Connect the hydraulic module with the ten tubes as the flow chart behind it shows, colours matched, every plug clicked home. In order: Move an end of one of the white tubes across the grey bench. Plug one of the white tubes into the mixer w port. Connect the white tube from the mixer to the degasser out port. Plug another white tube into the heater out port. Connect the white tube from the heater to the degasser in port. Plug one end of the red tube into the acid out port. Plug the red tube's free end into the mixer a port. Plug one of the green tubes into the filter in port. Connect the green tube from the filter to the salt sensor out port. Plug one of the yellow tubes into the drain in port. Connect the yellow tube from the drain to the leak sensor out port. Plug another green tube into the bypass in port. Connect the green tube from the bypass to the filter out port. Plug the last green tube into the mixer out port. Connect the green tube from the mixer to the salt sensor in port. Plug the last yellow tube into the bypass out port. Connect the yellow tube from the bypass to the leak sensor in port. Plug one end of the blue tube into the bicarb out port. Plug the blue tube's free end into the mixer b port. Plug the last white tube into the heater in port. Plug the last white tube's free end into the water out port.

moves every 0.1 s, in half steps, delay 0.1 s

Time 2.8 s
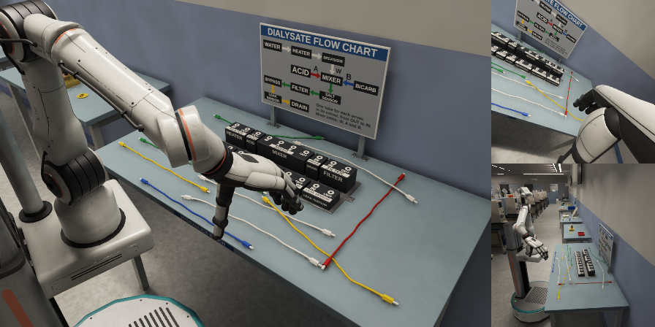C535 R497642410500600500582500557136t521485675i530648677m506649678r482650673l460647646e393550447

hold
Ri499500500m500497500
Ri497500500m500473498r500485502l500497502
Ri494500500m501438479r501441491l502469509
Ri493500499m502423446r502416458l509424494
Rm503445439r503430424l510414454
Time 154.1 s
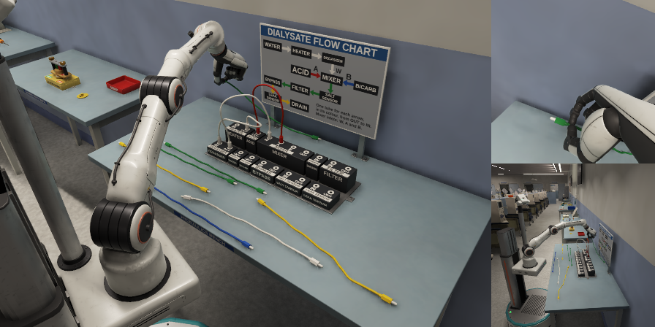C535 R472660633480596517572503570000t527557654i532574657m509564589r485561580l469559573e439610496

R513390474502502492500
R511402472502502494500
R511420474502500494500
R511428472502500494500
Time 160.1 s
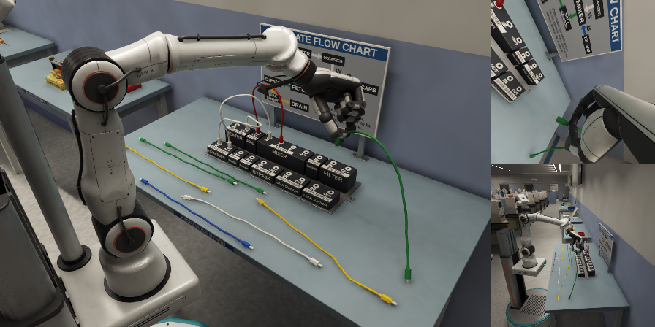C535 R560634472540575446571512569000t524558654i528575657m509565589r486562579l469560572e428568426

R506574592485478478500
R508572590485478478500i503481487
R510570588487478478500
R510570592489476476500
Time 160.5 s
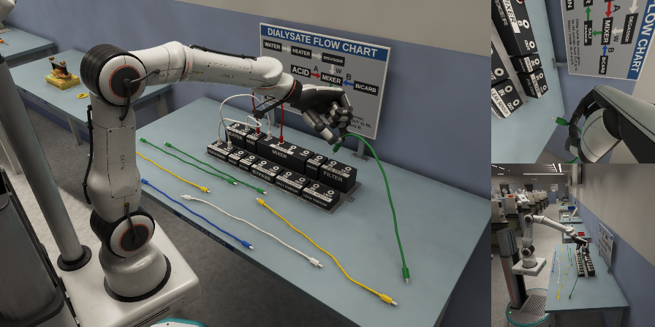C535 R563649492558560445563510577000t524557654i527576658m509565589r486562579l469560572e435570434

R508564592493476476500
R504558586495478478500
R502550572496480482500
R501542556500482486500
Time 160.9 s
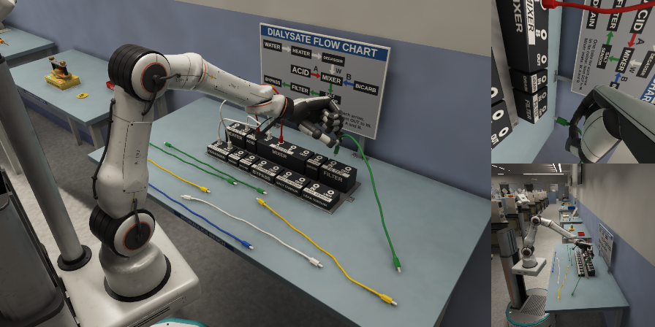C535 R566662512574546451552507585000t523557654i526576658m509565589r486562579l469560572e444574447

R499532538502486490500
R497520520
R500512508500496498500t504517491i504482488
Rt503515492i503484490
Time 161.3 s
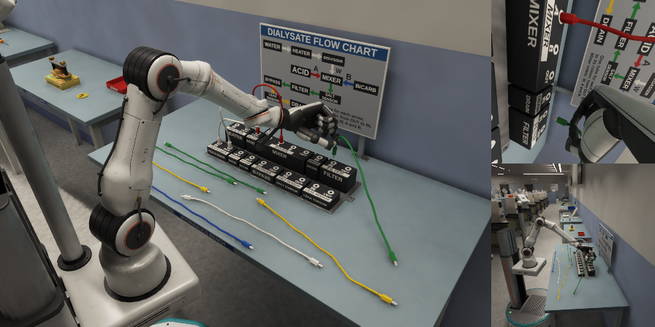C535 R566670521582540458544504590000t523557654i526576658m509565589r486562579l469560572e448578454

Rt502510495i502488493m500500499l500500499
Rt501508496i501490494
Rl501500500
Rt502510495i502489493l501500501
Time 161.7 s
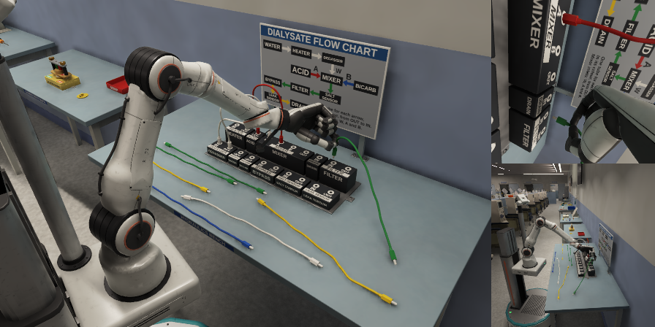C535 R567670522582539459544504590000t523557654i526576658m509565588r486562579l468560571e448578454

Rt502509496i502490494m500500501
hold
R498498496
hold
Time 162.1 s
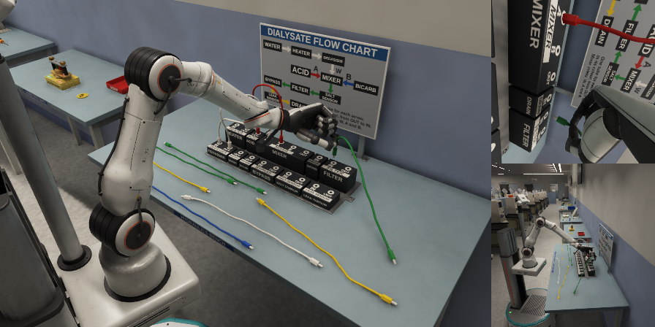C535 R567670522582539459544504590000t523557654i526576658m509565589r486562579l469560572e448578454

hold
hold
R500498498
hold
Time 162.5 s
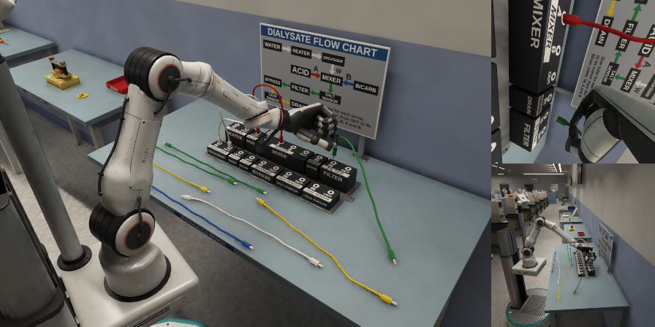C535 R567670522582539459543504590000t523557654i526576658m509565589r486562579l469560572e448578454

hold
R498506498494498494500
R496514498490498490500
R496518498492500492500t502510495i502489493
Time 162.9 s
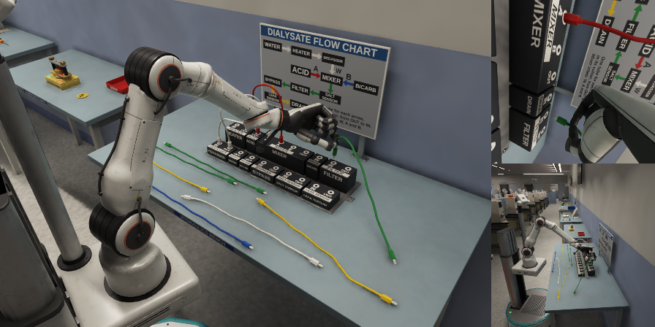C535 R567671522583537459543504590000t523557654i526576658m509565589r486562579l469560572e448578454

R498516498t503512494i503487492r500499500
R498516496t503511495i503488493
R498514498t502509496i502490494
hold
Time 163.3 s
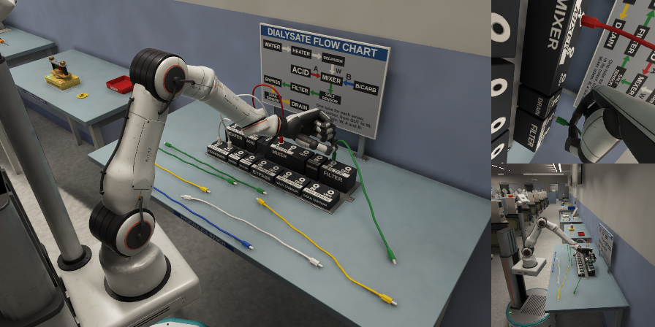C535 R566674521584533457543506590000t525557654i528576658m509565589r486561579l469560572e450580457

R498506496t501511495i500488493
Rt502513494i502486492
Rt503514493i503484490
R500502496t504517491i504482488
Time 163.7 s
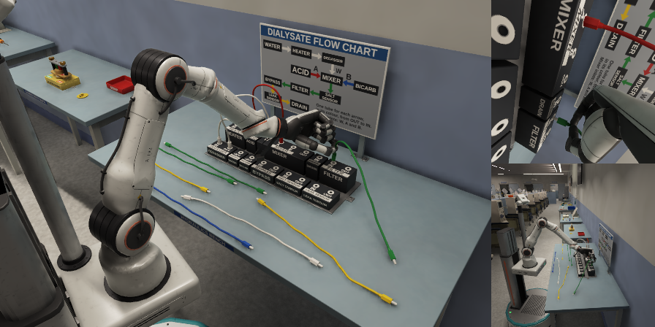C535 R566675522584533457543506590000t523557654i526576658m509565589r486561579l469560572e450580458

R498494496t502518490i502481487
R498486496t501516492i500483489m500499500
R498484498m500499501r499500501
R500488498t502512494i502486492m499500500r499500500
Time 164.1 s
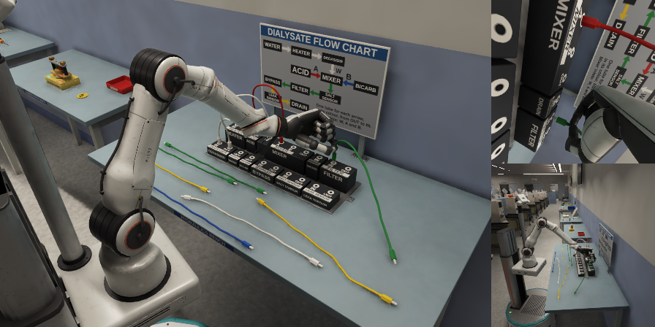C535 R566674521584533457543506590000t524557654i527576658m509564589r486561579l469560572e449580457

Rt502508496i502490494m500500499r500501499
Rt502509495i502489493
Rt502509496i502490494
hold
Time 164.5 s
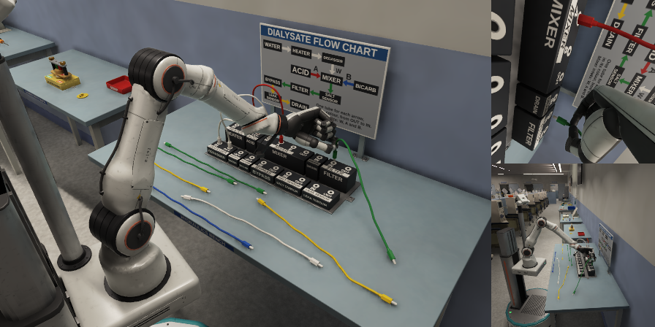C535 R567673521584533457543506590000t523557655i526576658m509564588r486562579l469560572e449580456

hold
hold
R496498498498500498500
R494500498m500500501
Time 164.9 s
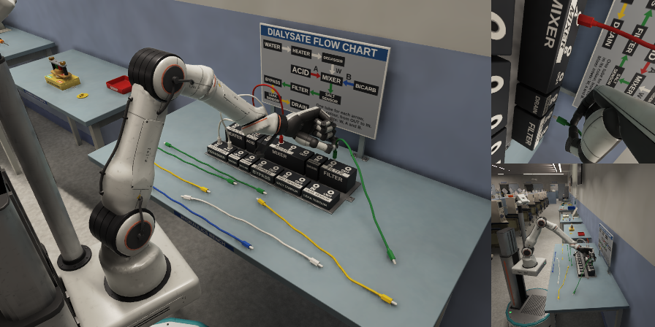C535 R566672521584533457543506590000t523557655i526576658m510564588r486562579l469560572e449579456

R496506498498500498500
R500510498r499500500
R500512498
R498512496
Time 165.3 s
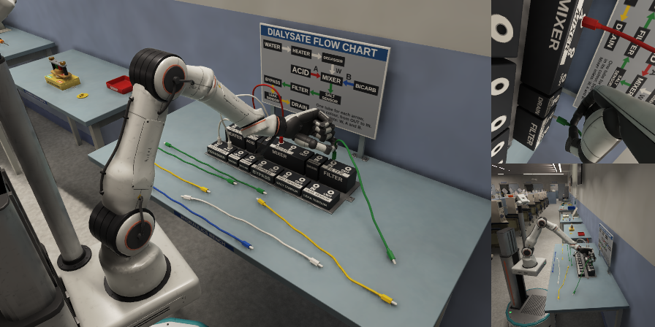C535 R566674522585531457543507590000t523557655i526576658m510564589r486562579l469560572e450580457

hold
hold
Rt503511495i503488493
R500500498t503513494i503486491
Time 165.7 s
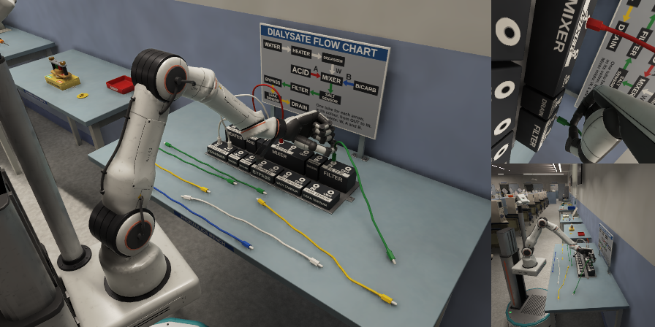C535 R566675521585531457543506590000t523557655i526576658m510564589r485562579l469560572e450581458

R500502498t503516492i503484489
R498508498t503517491i503482488
R498512496t504519490i504480487
R498516496
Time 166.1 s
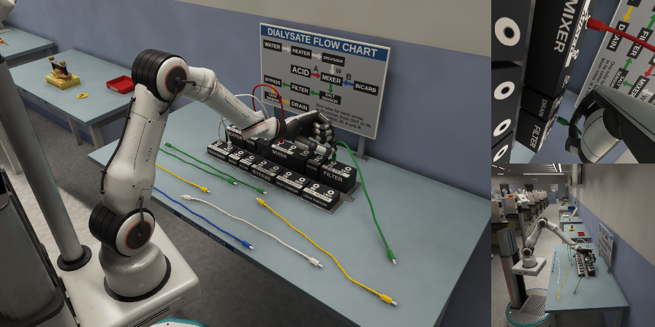C535 R566676522585531457543506590000t524557654i527576658m510564589r485562579l469560572e450581458

R500520496
R500520496
R498524494
R498528494t504516492i504483489
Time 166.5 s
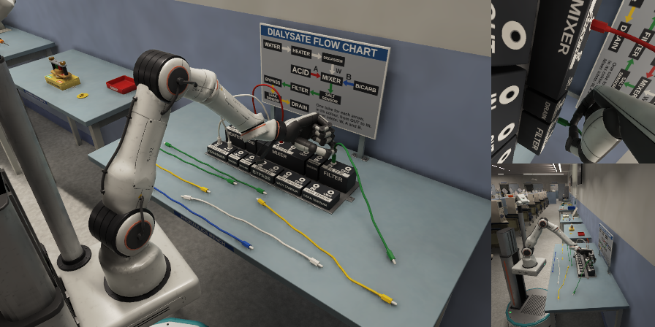C535 R566677522585531457543506590000t523557654i526576658m510564589r485562579l469560572e451582459

R498532494t503513494i503486491m500500501r500499501l501499501
R500532494t502510495i502488493m500499503r500499502l501499502
R498534494t502507497i502491495m500499504r500498503l501498503
Rt502504499i501494497m500499505r500498504l501499504
